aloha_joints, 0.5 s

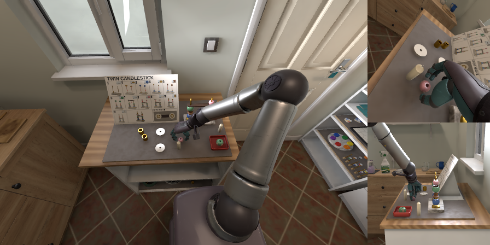R joints 29 49 40 111 19 22 -99, 462 134 38, 0 0 -100, 19 98 0, 45, tips 15 17 124, 24 77 125, 7 76 126, -10 40 66, -22 40 60. Torso joints 704. Base. Head -4 52. Camera 18 148 753, 62 -4 -78, -7 -100 0
[0.512, 0.859, 0.699, 1.937, 0.335, 0.388, -1.722, 0.47, 0.015, 0.017, 0.124, 0.024, 0.077, 0.125, 0.007, 0.076, 0.126, -0.010, 0.040, 0.066, -0.022, 0.040, 0.060, 0.704, 0.000, 0.000, 0.000, -0.071, 0.901]

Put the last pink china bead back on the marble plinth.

[0.510, 0.882, 0.696, 1.935, 0.329, 0.370, -1.731, 0.12, 0.015, 0.029, 0.124, 0.024, 0.066, 0.126, 0.007, 0.065, 0.125, -0.010, 0.040, 0.066, -0.022, 0.040, 0.060, 0.704, 0.000, 0.000, 0.000, -0.071, 0.900]
